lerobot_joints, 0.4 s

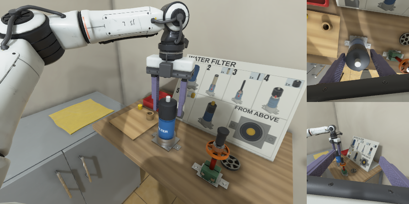R joints 68 134 -41 121 7 55 -49, 317 -306 381, 66 74 -14, 71 -68 -20, 128. L joints 126 39 -111 84 -63 96 52, 495 242 146, 0 0 -100, 19 -98 0, 72. Torso joints 261. Base. Head 35 30. Camera 144 52 396, 71 50 -49, 58 -82 0
{"right_j1.pos": 68.1, "right_j2.pos": 134.0, "right_j3.pos": -41.3, "right_j4.pos": 121.3, "right_j5.pos": 6.9, "right_j6.pos": 55.3, "right_j7.pos": -49.4, "right_grip.pos": 100, "left_j1.pos": 125.7, "left_j2.pos": 39.4, "left_j3.pos": -111.2, "left_j4.pos": 84.0, "left_j5.pos": -63.4, "left_j6.pos": 95.7, "left_j7.pos": 52.0, "left_grip.pos": 56, "t1.pos": 260.8, "forward.pos": 0.0, "left.pos": 0.0, "turn_left.pos": 0.0, "pan.pos": 35.2, "tilt.pos": 29.5}

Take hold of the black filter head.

{"right_j1.pos": 68.0, "right_j2.pos": 134.0, "right_j3.pos": -41.2, "right_j4.pos": 121.2, "right_j5.pos": 6.9, "right_j6.pos": 55.3, "right_j7.pos": -49.3, "right_grip.pos": 100, "left_j1.pos": 130.0, "left_j2.pos": 37.9, "left_j3.pos": -117.8, "left_j4.pos": 84.1, "left_j5.pos": -59.6, "left_j6.pos": 92.5, "left_j7.pos": 100.6, "left_grip.pos": 56, "t1.pos": 260.3, "forward.pos": -0.1, "left.pos": 0.0, "turn_left.pos": 0.0, "pan.pos": 35.2, "tilt.pos": 29.5}
